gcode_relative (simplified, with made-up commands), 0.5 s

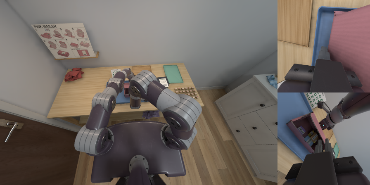R 458 4 1013, 87 0 -50, 48 -22 85, 12. L 651 7 869, 24 -26 -94, -97 0 -25, 0. Base. Camera 10 -4 1680, 52 -3 -85, -6 -100 0

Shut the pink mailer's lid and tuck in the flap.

T1 G91 G1 X2.2 Y0.0 Z3.9 A16.9 B7.1 C-10.2 S6.8
T2 G91 G1 X0.4 Y0.0 Z-0.4 A0.0 B0.0 C0.0 S0.4
